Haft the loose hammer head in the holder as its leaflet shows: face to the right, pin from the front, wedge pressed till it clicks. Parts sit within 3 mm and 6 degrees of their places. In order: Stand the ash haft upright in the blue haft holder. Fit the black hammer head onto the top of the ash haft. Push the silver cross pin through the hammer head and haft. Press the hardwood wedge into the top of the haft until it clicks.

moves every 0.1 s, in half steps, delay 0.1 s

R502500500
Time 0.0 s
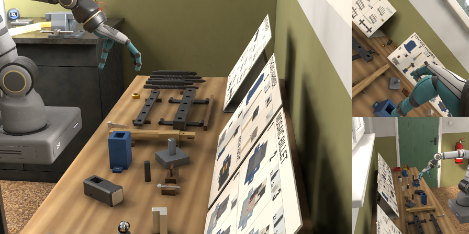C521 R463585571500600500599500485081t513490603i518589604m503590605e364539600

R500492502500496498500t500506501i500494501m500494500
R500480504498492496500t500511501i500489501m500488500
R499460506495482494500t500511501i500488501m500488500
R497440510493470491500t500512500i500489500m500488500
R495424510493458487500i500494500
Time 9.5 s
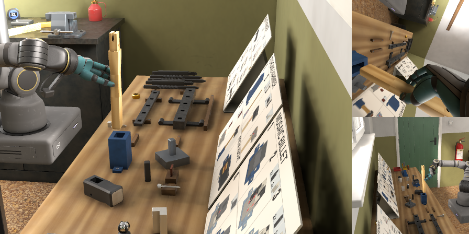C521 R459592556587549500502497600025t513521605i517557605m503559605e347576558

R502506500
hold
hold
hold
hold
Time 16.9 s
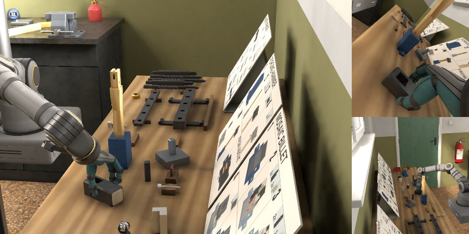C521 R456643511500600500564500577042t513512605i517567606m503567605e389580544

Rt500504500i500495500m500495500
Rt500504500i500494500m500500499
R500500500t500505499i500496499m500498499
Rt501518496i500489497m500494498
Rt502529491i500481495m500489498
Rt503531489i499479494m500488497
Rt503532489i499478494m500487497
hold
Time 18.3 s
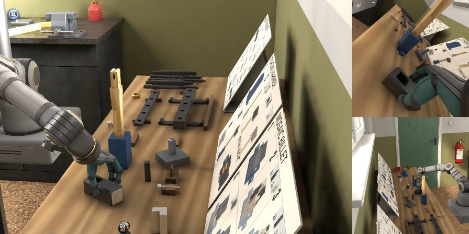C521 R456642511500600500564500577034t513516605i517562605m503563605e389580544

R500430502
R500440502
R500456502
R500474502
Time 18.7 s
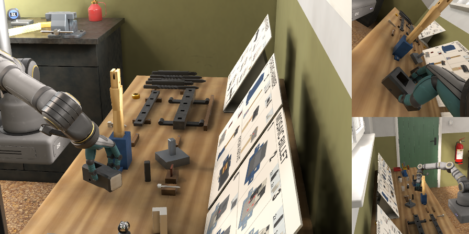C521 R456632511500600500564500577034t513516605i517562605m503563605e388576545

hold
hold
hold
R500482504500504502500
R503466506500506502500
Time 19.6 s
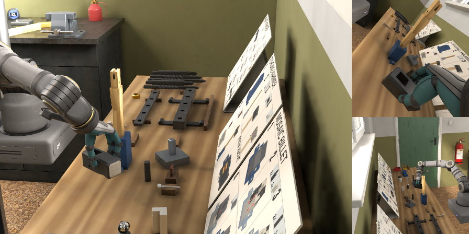C521 R457623513498600500568501573034t513516605i517562605m503563605e388571548

R506360544499534512500e494428551
R506358548501538510500e493428559
R507362556501544510500e492428567
R507366562503548508500e490430573
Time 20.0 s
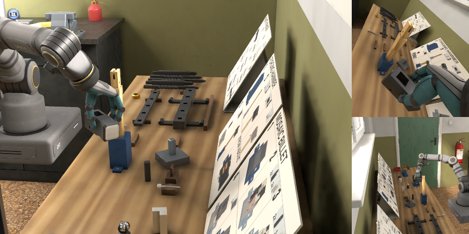C521 R458601519491600500581507558034t513516605i517562605m503563605e387559556

R506374566502552504500e487432583
R506386568500552502500e486434592
R506404568500550498500t501532489m501488496e488440599
R507422564498546496500
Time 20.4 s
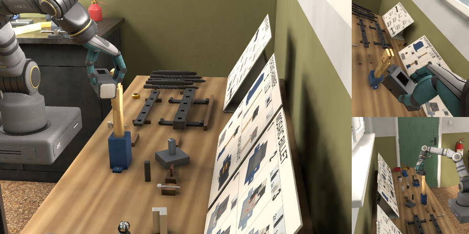C521 R458580530489599504594509532034t513516605i517562605m503563605e385546570

R507446554498538496500
R506464544498530496500
R503478536498522496500
R502486528498516496500
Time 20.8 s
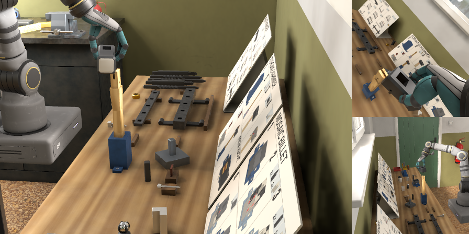C521 R460570540492600505599508508034t512516605i517562605m504563605e385539587

R502492528498514496500
R504494524497514494500
R504498526495516494500
R504496528494516495500t504532489
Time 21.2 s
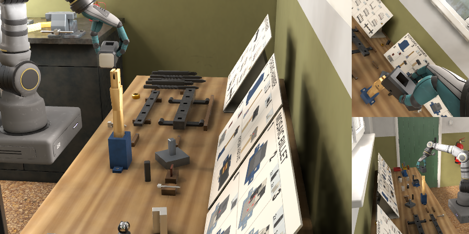C521 R460569545495600504600505498034t512516605i517562605m504563605e392536603

R504498528494516495500
R502500524495514494500
R501506516
R499508508
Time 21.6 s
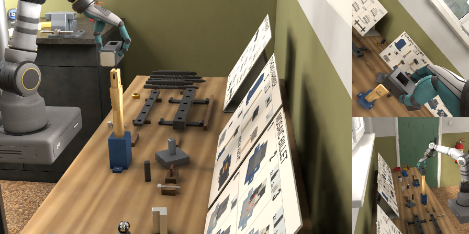C521 R461570549499600501599501489034t513516605i517562605m504563605e400539616

R500506502500502500500
R500502500
R500500500
hold
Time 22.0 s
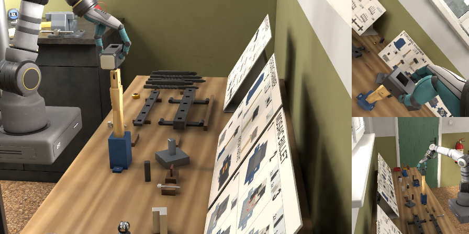C521 R461572550500600501599500487034t513516605i517562605m504563605e401539619

hold
hold
R500492500
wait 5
R498494498
hold
hold
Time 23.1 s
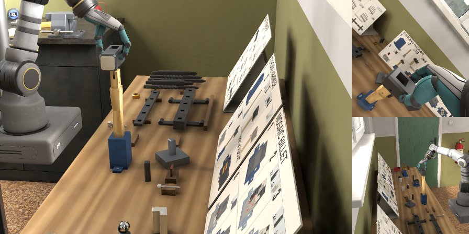C521 R461572550500600501599500487034t513516605i517562605m504563605e401539619

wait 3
R498496500
R498500500
R496504502498502498500
R498506502
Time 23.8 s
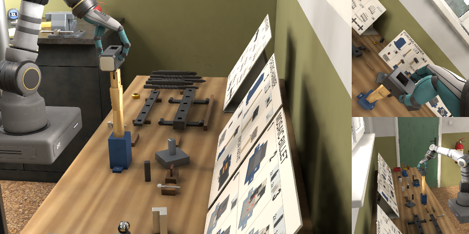C521 R461573550500600501599500487034t513516605i517562605m504563605e401539619

R498506502
R498506498500502500500
R498508498
R498508500
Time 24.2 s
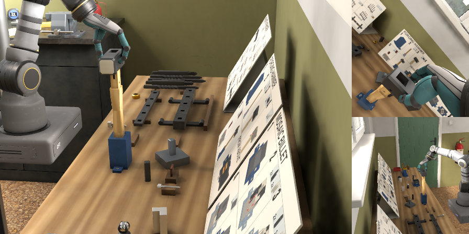C521 R461575550501600500599499486034t513516605i517562605m504563605e402540621

R500508500
R500506500
R500508500
R500508500
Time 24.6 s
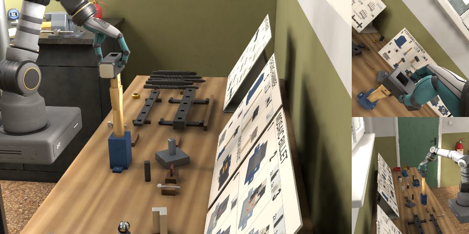C521 R461577550500600500599500485034t513516605i517562605m504563605e402540622

R500508500t504532489
R500508500
R500508500
R500506500
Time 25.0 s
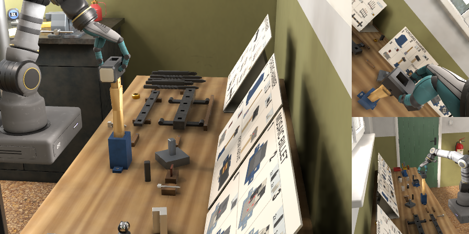C521 R461580550500600500599500485034t513516605i517562605m504563605e402540622

R500506500
R500508500
R500508500
R500508500
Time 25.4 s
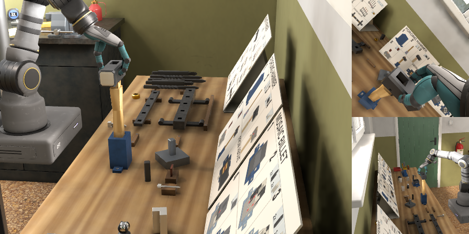C521 R461582550500600500599500485034t514516605i517562605m504563605e402540622

R500508500
R500508498
R500508498
R500506498
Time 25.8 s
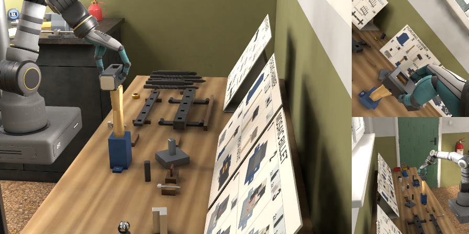C521 R461585550500600500599500485034t514516605i517562605m504563605e402540622

R500508500
R500506500
R500504500
R500500500
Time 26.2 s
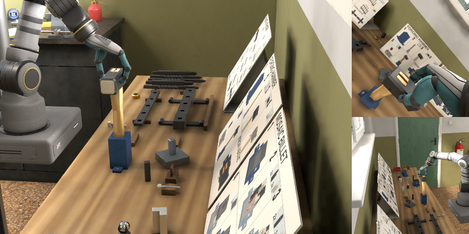C521 R461587550500600500599500485034t514516605i517562605m504563605e402540622

hold
hold
R500494500
hold
hold
hold
R500494500
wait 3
Rt502531490i500480494
R500502500t500515496i500490498m500494498
R500504500t500499500i499500500m500500501
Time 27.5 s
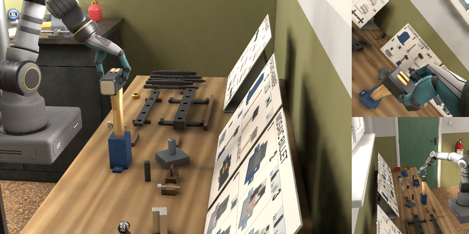C521 R461588550500600500599500485034t514516605i517562605m504563605e402540622

Ri500501500m500501500
Rt501499500i500502500m500502500
R500498498t501499500i500502500m500502499
R500494498t501497500i500503500m500503500
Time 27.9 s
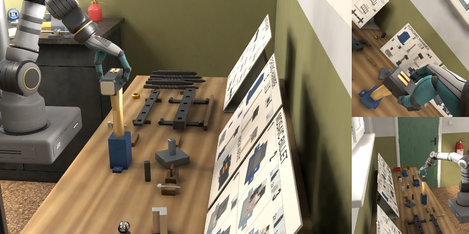C521 R461588550501600500599499485039t513513605i517565605m503565606e402540622

R500480498t500491500i500508500m500508500
R500466498t499493500
R500454498t499496500i500504500m500504500
R500450498
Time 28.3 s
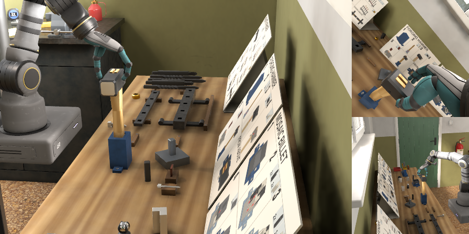C521 R460584550500600500599500485053t513507605i517572606m503572606e402540622

R500458496
R502470496
R502484498
hold
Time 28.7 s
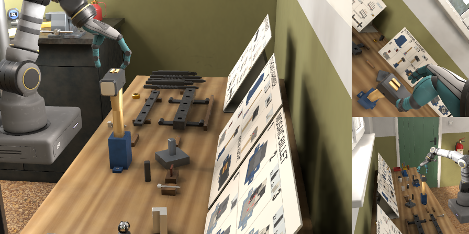C521 R460578550500600500599500485053t513506605i517572606m503572606e402540621

R500498500
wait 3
Rt500499500i500502500m500495499
Rt500493500i499508500m500484491
Rt500487500i497513500m501468474
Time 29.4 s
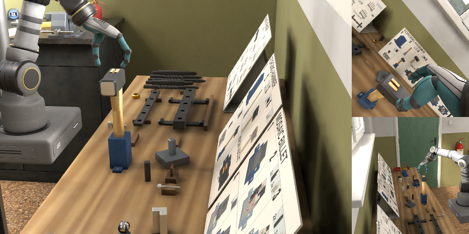C521 R460577550500600500599500485053t513506605i517572606m503571605e402540621

Rt500485498i496514498m502471462
Rm502482467
hold
Ri499503499m500499493
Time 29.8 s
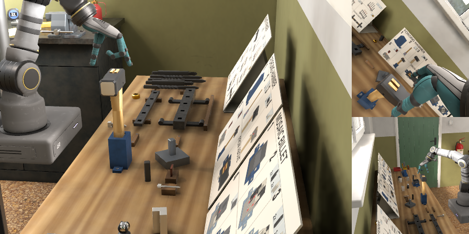C521 R460577550500600500599500485058t513491604i514586605m505538569e402540621

Rt501499500
Rt500499500
hold
hold
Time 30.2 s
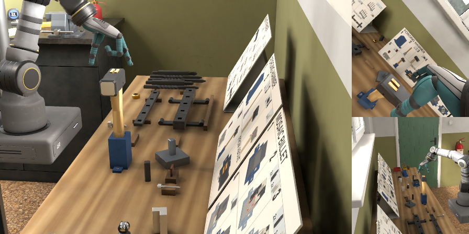C521 R460577550500600500599500485061t513489603i513589604m505537562e402540621

R499498494498494500500t499507501i500497501
R499496490498486500500t500513501i500492501
R498492480496474498500t500515501i500489501
R496490472494464499500t500513500i500488500
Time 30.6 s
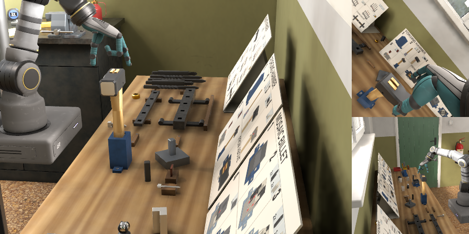C521 R460577549500600499599500490049t513498605i513583605m505537562e401540620

R495490464492454497500t500512500i500488500
R495490460492450497500t500514500i500487500
R496494458492450495500t500513500i500487500
R496496458491452493500i500488500
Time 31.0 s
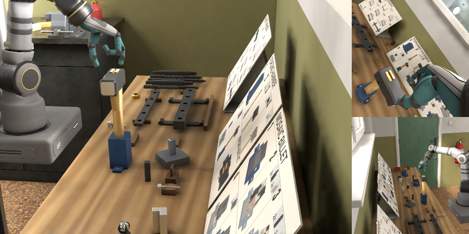C521 R459575543502600495599498517026t513514605i513567605m505537562e395537607

R500502454489454489500t500505499i500493499m500500499e436518385
R504510451487452487500t500498500i500499500m501500500
R507522447487448485500t500499500i500499500m500500501
R511534443485446483500t501511498i502488498m500500499
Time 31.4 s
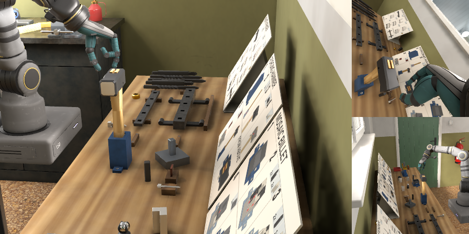C521 R459576535511599490590494544017t513519604i513560605m506536562e383539587

R515550442484444481500t500501500i500499500m499500500
R519564446484442479500t500507499i500494499m500500499
R524580452484444479500t499496501i498505501m500500501
R528592457484446477500i499503501e515566420
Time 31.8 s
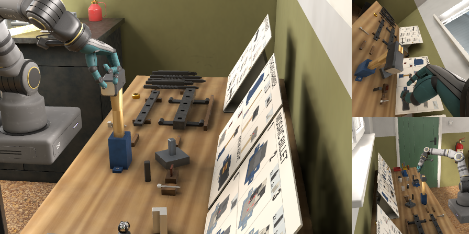C521 R462584525526596488568491572009t513524604i513554604m505536562e381548568

R533604463484450477500e520568430
R536612471486452475500e523572436
R536622479486456477500
R539628485486458477500
